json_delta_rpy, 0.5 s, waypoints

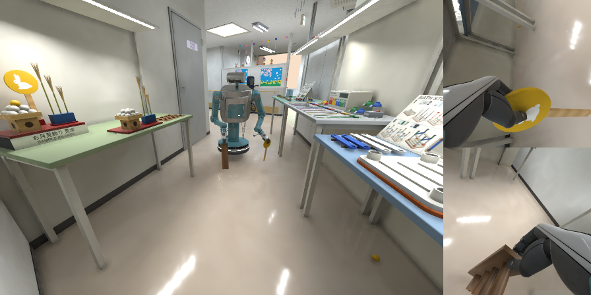R 467 -172 387, -4 5 -100, 98 -17 -5, 6, tips 13 34 124, 20 54 125, 4 56 125. L 338 381 336, -22 42 -88, -87 -49 -2, 4, tips 15 -35 124, 21 -53 126, 4 -55 126. Base. Camera 2211 -338 1036, -93 7 -37, 8 100 -1

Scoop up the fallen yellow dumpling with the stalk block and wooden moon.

{"right": {"position": {"x": 0.1, "y": -0.7, "z": 0.4}, "rotation": {"roll": 0.2, "pitch": 0.0, "yaw": 0.0}, "grip": 0.00, "thumb": {"thumb_x": 4.5, "thumb_y": 28.9, "thumb_z": -12.9}, "index": {"index_x": -0.4, "index_y": -21.0, "index_z": -10.1}, "middle": {"middle_x": 0.8, "middle_y": -10.0, "middle_z": -5.0}}, "left": {"position": {"x": 0.2, "y": -0.6, "z": 0.7}, "rotation": {"roll": 0.2, "pitch": 0.1, "yaw": 0.0}, "grip": 0.00, "thumb": {"thumb_x": 0.5, "thumb_y": -15.5, "thumb_z": -5.5}, "index": {"index_x": -0.6, "index_y": 10.8, "index_z": -4.0}, "middle": {"middle_x": -0.2, "middle_y": 5.1, "middle_z": -2.0}}, "base": {"forward": 20.9, "left": -1.4, "turn_left": 1.9}}
